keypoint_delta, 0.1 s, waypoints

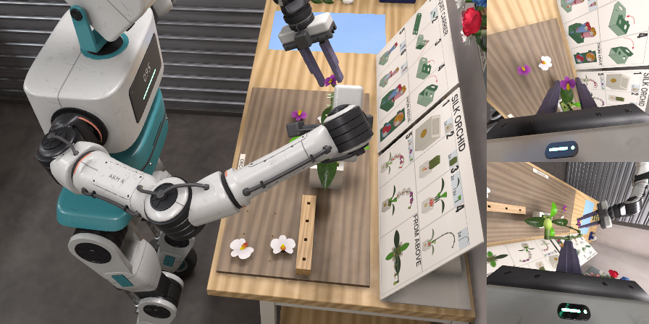R 153 786 795, 11 64 76, 10 -77 64, 0. L 167 944 1094, 43 88 -21, 84 -47 -27, 39. Base. Camera 1149, -4 75 66, 100 6 0

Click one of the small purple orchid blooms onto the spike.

R498501500502503496503497502 L419463409553436504605448544
